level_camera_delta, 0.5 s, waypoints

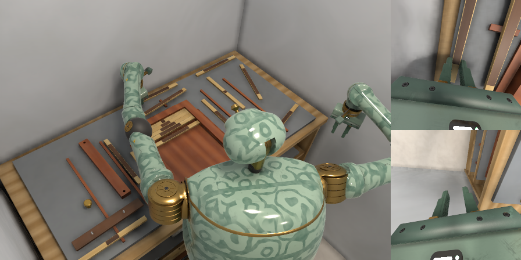R 625 1040 910, 0 100 0, -84 0 55, 30. L -195 1102 1111, 4 97 23, 62 16 -77, 17. Base. Camera 1137, 4 76 65, 100 -5 0

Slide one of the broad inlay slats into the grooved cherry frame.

R500500500500500500500 L504460496499499501495 B500501500
